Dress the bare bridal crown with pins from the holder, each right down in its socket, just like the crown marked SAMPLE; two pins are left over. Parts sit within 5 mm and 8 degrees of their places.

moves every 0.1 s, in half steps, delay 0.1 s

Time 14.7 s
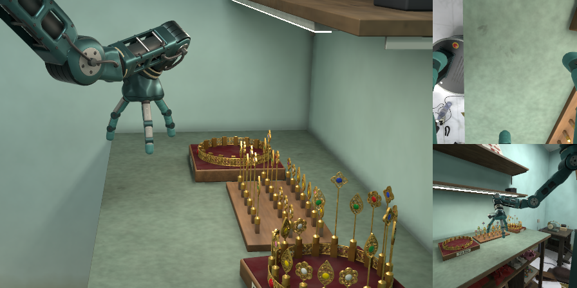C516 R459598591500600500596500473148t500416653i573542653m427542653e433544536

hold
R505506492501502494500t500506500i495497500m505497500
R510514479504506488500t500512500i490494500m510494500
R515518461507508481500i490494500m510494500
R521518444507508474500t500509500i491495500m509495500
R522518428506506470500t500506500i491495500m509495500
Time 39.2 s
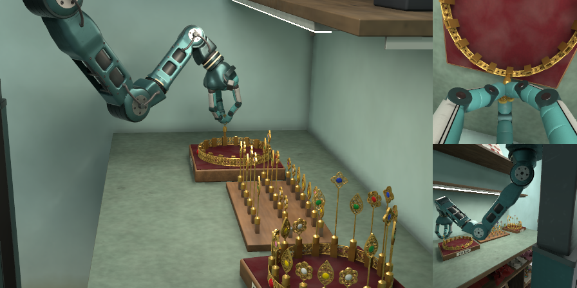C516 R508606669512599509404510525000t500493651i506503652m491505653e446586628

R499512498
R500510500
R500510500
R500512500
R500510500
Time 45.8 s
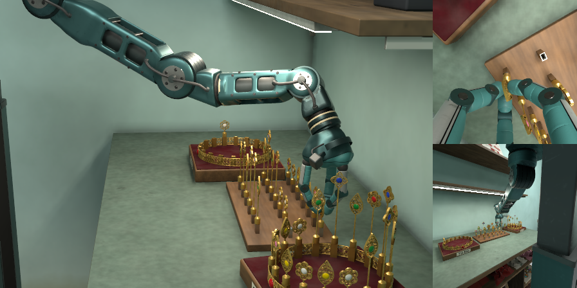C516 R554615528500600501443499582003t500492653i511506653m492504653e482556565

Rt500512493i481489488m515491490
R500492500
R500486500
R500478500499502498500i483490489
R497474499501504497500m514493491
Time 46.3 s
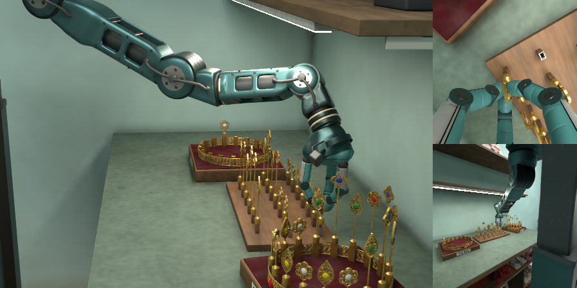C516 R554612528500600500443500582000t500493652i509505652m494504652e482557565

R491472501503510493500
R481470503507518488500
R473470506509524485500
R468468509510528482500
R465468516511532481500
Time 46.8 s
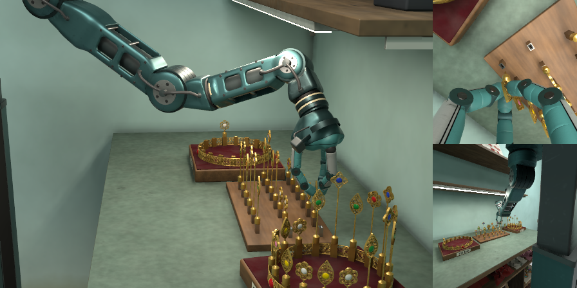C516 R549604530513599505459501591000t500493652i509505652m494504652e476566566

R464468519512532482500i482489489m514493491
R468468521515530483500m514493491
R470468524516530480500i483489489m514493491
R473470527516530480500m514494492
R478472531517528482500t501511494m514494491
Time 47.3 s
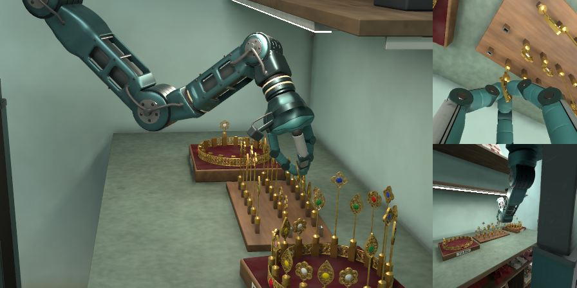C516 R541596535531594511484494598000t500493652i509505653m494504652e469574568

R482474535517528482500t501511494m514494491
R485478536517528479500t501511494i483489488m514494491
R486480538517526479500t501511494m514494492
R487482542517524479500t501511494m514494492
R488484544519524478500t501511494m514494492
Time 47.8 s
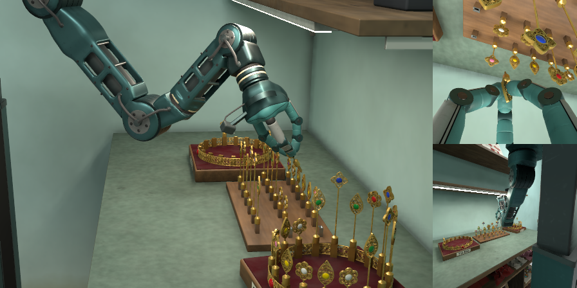C516 R537589545552584514507480598000t500493652i509505652m494504652e463581571

R490486543522526479500t501511494m515494492
R491488544522524479500t501511494i483489488m515494491
R492490546521524477500t501511494i483489488m515494491
R491492544521524477500t501511494i482489488m515495491
R492494543522522479500t501511494i482489488m515495491
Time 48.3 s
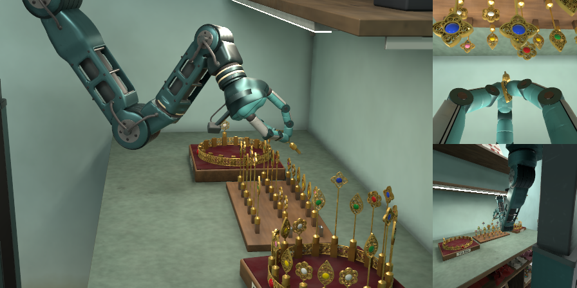C516 R535586557572568513522459588000t500493652i509505652m494504652e457588577

R495496529515514486500t501511494i482489488m515495491
R498498511t501511494i482489488m515495491
Rt501511494i482489488m515495491
Rt501511494i482489488m515495492
R500500500503500501500t501511494i482489488m514495492
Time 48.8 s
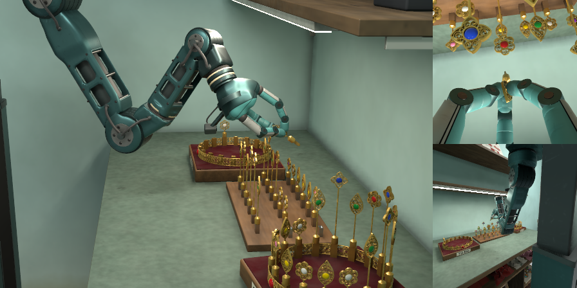C516 R534585562579560512526450582000t500493652i509505652m494504652e452591580

R497498517510506493500t501511494i482489488m514495492
R494496535516516485500t501511494i482489488m515495492
R489498545523522480500t501511494i482488488m515495492
R488496548526522481500t501511494i482488488m514495492
R487498546528520481500t501511494i482488488m514495492
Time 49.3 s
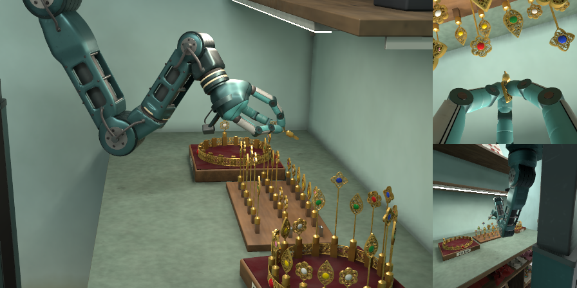C516 R533584570587548509529434569000t500493652i509505652m494504652e446594585

R489498545530520483500t501511494i482488488m514496492
R489500545531520485500t501511494i482488488m514496492
R487500546532518486500t501511494i482488488m514496492
R485502546533518488500t501511494i482488488m514496492
R485502546532518491500t501511494i482488488m514496492
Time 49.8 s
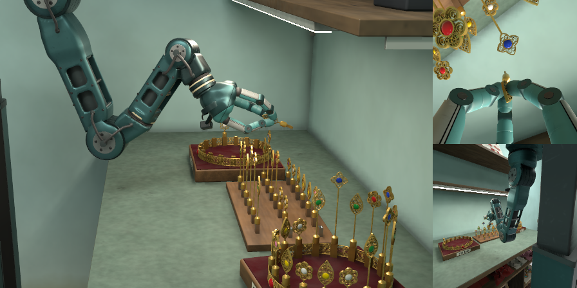C516 R529583583594533504529414541000t500493652i509505652m494504652e437598590

R486506545533516493500t501511494i482488487m514496492
R487508546534516494500t501511494i482488487m514496492
R487510546535518499500t501511494i482488487m514496492
R487510546536518500500t501511494i482488487m514496492
R487512546534516501500t501511494i482488487m514496492
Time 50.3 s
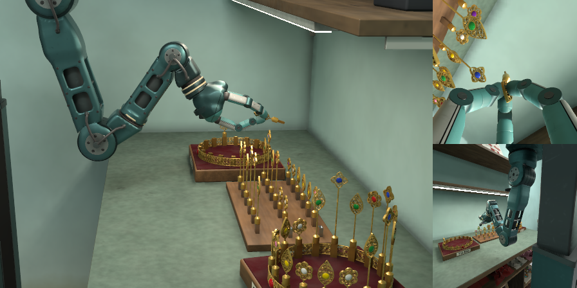C516 R526585594596529498529405511000t500493652i509505652m494504652e432600593

R489514545535516503500t501511494i482488487m514496492
R489516545535518506500t501511494i482488487m514496492
R487516546533518507500t501511494i482488487m514496492
R487516546532520508500t501510494i482488487m514497492
R487516546533520510500t501510494i482488487m514497492
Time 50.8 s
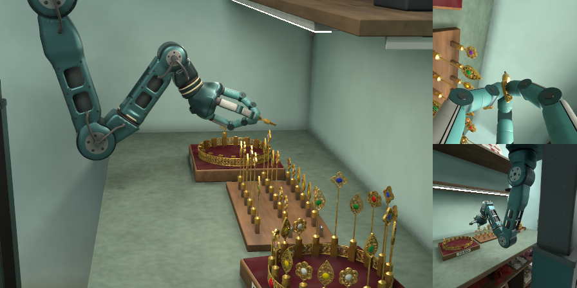C516 R522589608593536491532410472000t500493652i509505652m494504652e430600596

R487516546531520511500t502510494i482488487m514497492
R486514548531520511500t502510494i482488487m514497492
R486512548530522514500t502510494i482488487m514497493
R486512548529522515500t502510494i482488487m514497493
R485512546529522515500t502510495i482488487m513497493
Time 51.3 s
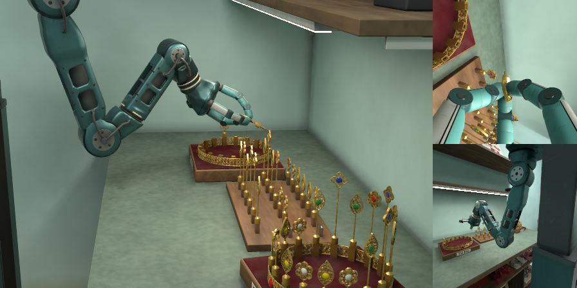C516 R519593619587548486533424444000t500493651i509505652m494504652e432599600

R486510548527522516500t502510495i482488487m514497493
R484508549525524517500t502510495i482488487m513497493
R484506549525524517500t502510494i482488487m513497493
R483506547524524518500t502510494i482488487m513497493
R485504546525524520500t502510494i482487487m513497493
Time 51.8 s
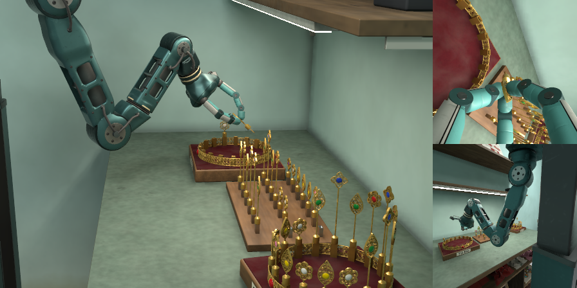C516 R514596633573566481527447420000t500493652i509505652m493504652e437597607

R483504547523526521500t502510495i482487487m513497493
R483504547522526519500t502510495i482487487m513497493
R485504546522526519500t502510495i482487487m513497493
R483504544520526520500t502510495i482487487m513498494
R483504544520526520500t502510495i482487487m513498494
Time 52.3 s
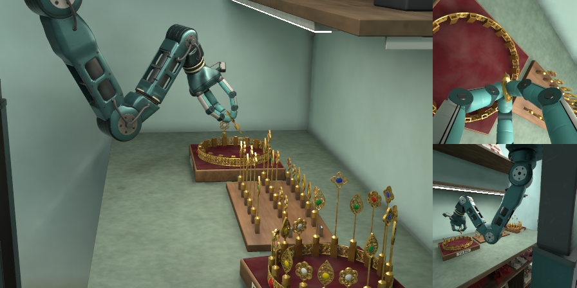C516 R509598646554582480513468406000t500493652i509505652m493504652e443593614

R485504543520526520500t502510494i482487486m513498493
R486504540520528520500t502510494i482487487m513498493
R486504540518528520500t502510494i482487487m513498493
R487502539518528520500t502510495i482487487m513498494
R487502535518528520500t502510495i482487487m513498494
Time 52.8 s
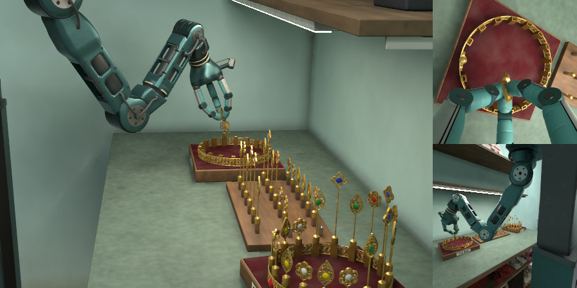C516 R505599656535592483494484401000t500493652i509505652m493504652e446590619

R489502534519528521500t502510495i482487487m513498494
R489504531517528522500t502510495i482487487m513498494
R491504527516528521500t502510494i482487486m513498493
R493504522513528520500t502510494i482487486m513498493
R494502516512524518500t502510494i482487486m513498493
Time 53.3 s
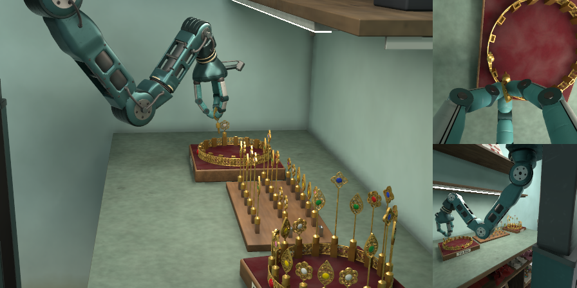C516 R501601665513599492470496405000t500493652i509505652m493504652e449587622

R496500512510520515500t502510495i482487487m513498494
R497500507505512508500t502510495i482487487m513498494
R499500503t502510495i482487487m513498494
Rt502510495i482487487m513498494
Rt502510495i482487487m513499494
Rt502510495i482487487m513499494
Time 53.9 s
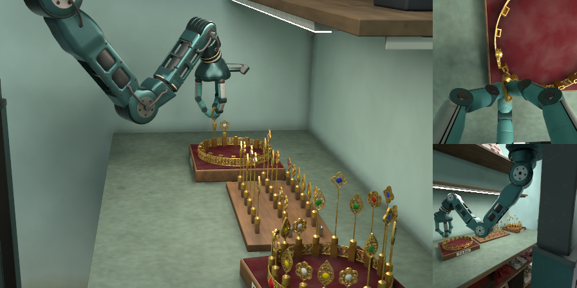C516 R500601667503600496459498409000t500493652i509505652m493504652e451585623

R502504499502500503500t502510495i482487487m513499494
R501508497504500507500t502510495i482487487m513499494
R501512497t502510495i482487487m513499494
R502512499t502510494i482487487m513499494
R500512500t502510494i482487487m513499494
R500512500t502510494i482487487m513499494
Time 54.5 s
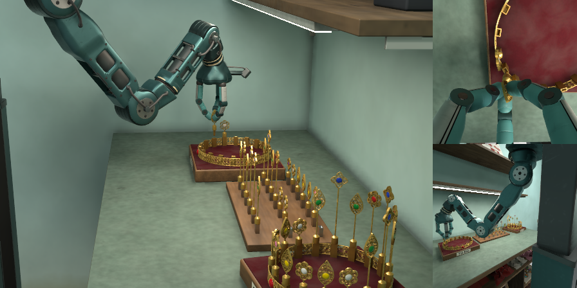C516 R500603667500600498459498409000t500493652i509505652m493504652e451586621

R500512500t502510495i482487487m513499494
R500510500t502510495i482487487m513499494
R500510500t502510495i482487487m513499494
R500510500t502510495i482487487m513499494
R500512500t502510494i482487486m513499494
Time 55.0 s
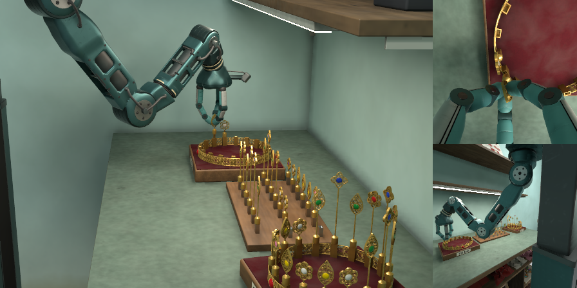C516 R500606667500600498459498409000t500493652i509505652m493504652e450587620

R500512500t502510494i482487486m513499494
R500512500t502510494i482487486m513499494
R500510500t502510495i482487487m513500494
Rt502510495i482487487m513500494
Rt502510495i482487487m513500494
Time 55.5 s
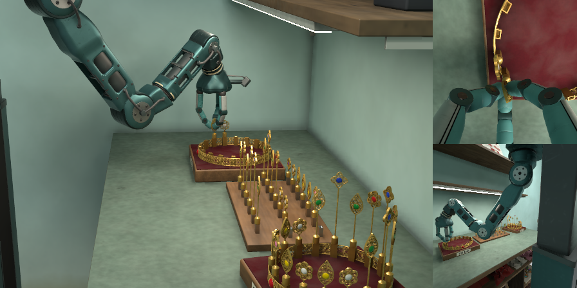C516 R500609667500600498459498409000t500493652i509505652m493504652e449588620

R500504500t502510494i482487486m513500494
Rt502510494i482487486m513500494
R500500500t502510494i482487486m513500494
Rt502510495i482487487m513500494
Rt502510495i482486487m513500494
Rt502510495i482486487m513500494
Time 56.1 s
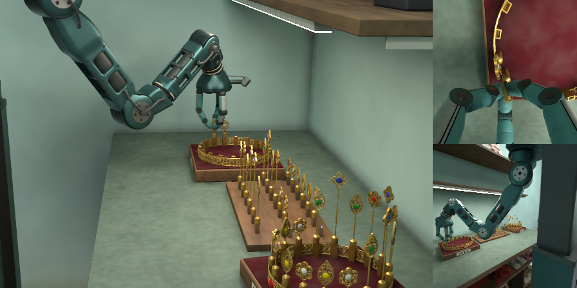C516 R500609667500600498459498409000t500493652i509505652m493504652e449588620

Rt501508496i485489490m509498496
Rt501503498i494496496m504500498
Rt500499500i501500500m499500500
Rt500499500
Rt500498500i501501500m498501500
Rt500498500m498501500
Rt500494500i504502499m495503500
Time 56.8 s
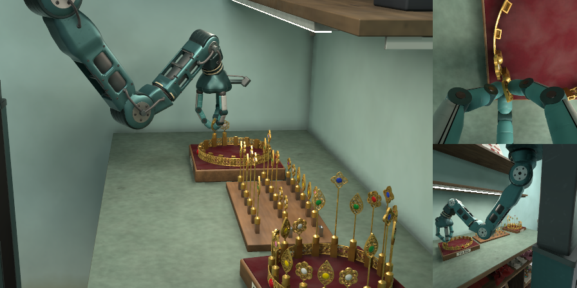C516 R500609667500600498459498409005t500491652i512507653m491505652e449588620

Rt500490500i507504499m492504500
Rt500492500
Ri503502501
R500498500i499500501m498501501
R500484500
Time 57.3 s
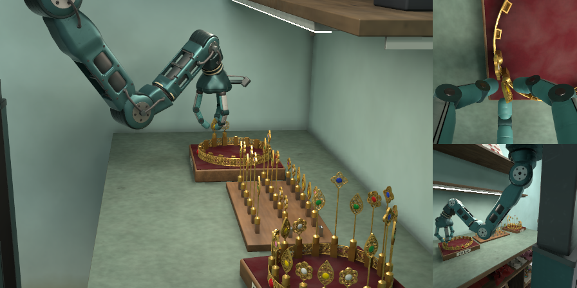C516 R500609667500600498459498409021t500482652i518510652m484509652e449588620

R500466500
R501454497503500501500
R503450493504500499500
R512454471507500500500
R525462443510500501500
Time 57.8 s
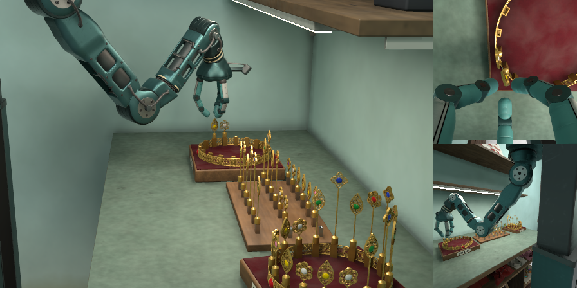C516 R501599666500600501459501409020t500482652i516509653m484509653e452585621

R536472419512500500500
R542480403513502498500
R545488397514502500500
R546494396513500501500
R546498396513500501500
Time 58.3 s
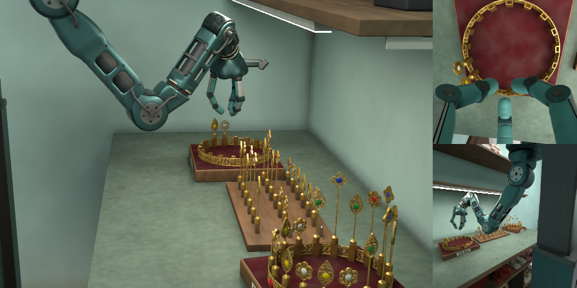C516 R512593640501599514458513410020t500482652i516509653m484509653e460585604

R548500397513500501500
R549502396511500502500
R550502398510502501500
R548502402508502502500
R546500410504500502500
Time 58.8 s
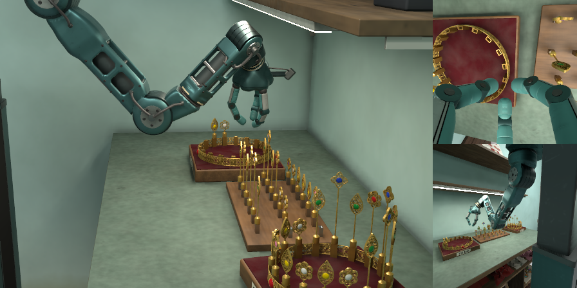C516 R524593615500597524457522412020t500482652i516509653m484509653e465583590

R538500427502500503500
R527500446501500502500
R515500471
hold
hold
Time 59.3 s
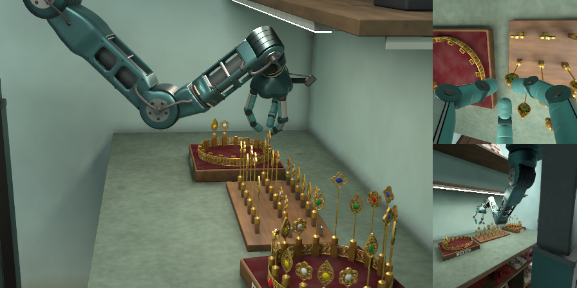C516 R532593600498596526457523412020t500482652i516509653m484509653e471577580

hold
R500500500
R500504500
R500528500
R499554503t500501501i498499500m502499500
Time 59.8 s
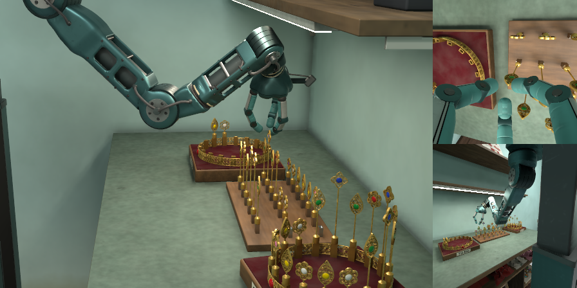C516 R532595600498597526457522412020t500482652i516509653m484509653e470577580

R498554504t500504501i495497500m505497500
R498540501t500504500
R500522500t500506500i495497500m505497500
Rt500506500i495497500m505497500
Rt500505500i495497500m505497500
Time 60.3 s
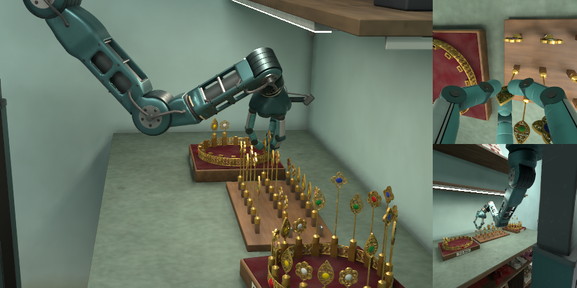C516 R532604601498597526457523412008t500488653i510506653m489506653e467581581

Rt500506500i495497500m501499500
Rt500506499i499500499
Rt500503499i496498498m505497498
Rt500506496i490495494m512493493
R500498500t500509494i485491491m519489489
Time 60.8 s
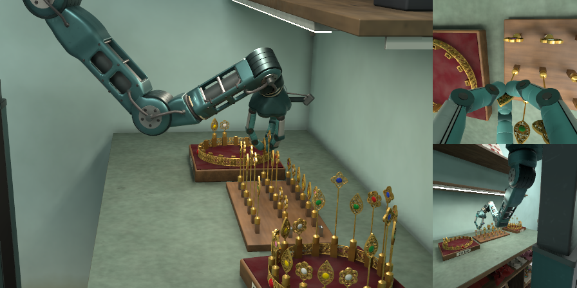C516 R532604601498597526457523412002t500492653i508504653m490506654e467581581

R500486500t500512492i483490488m520488487
R500470500i484491489
R503460508499494503500i484491489m519489488
R506458517499486506500t500511494
R510462534500480507500
